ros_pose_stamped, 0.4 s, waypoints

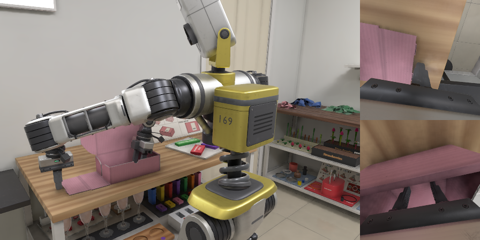R 452 27 17, 2 26 -96, -100 9 0, 50. L 486 353 18, 0 0 -100, 15 99 0, 0. Base. Camera -508 647 505, 72 -65 -24, -67 -74 1
right_pose: {position: {x: 0.4523, y: 0.0274, z: 0.0169}, orientation: {x: -0.670, y: 0.731, z: 0.089, w: 0.098}}
right_gripper: {position: 0.0502}
left_pose: {position: {x: 0.4858, y: 0.3532, z: 0.0182}, orientation: {x: 0.077, y: 0.997, z: 0.001, w: 0.000}}
left_gripper: {position: 0.0000}
base: {forward: 0.0000, left: 0.0000, turn_left: 0.000}

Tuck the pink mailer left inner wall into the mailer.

right_pose: {position: {x: 0.4526, y: 0.0266, z: 0.0090}, orientation: {x: -0.669, y: 0.732, z: 0.088, w: 0.097}}
left_pose: {position: {x: 0.4865, y: 0.3506, z: 0.0128}, orientation: {x: 0.083, y: 0.997, z: 0.000, w: -0.001}}
base: {forward: 0.0001, left: 0.0001, turn_left: 0.000}
